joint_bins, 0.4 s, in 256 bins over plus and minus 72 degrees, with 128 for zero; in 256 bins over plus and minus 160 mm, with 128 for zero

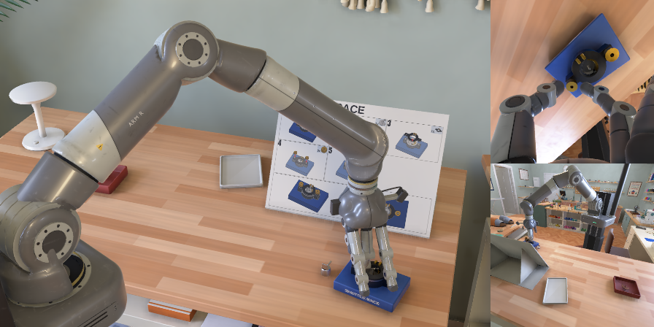R joints 1 55 -33 84 20 62 62, 642 -195 83, 0 0 -100, -57 -82 0, 25, tips 0 -25 176, 30 122 159, 0 23 178, -30 123 158. Torso joints 908. Base. Camera -292 -787 1013, 60 59 -54, 69 -73 -3

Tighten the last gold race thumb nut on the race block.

141 123 149 128 109 121 60 42 128 128 128 128 128 128 128 128 128 128 128 128 128 128 128 128
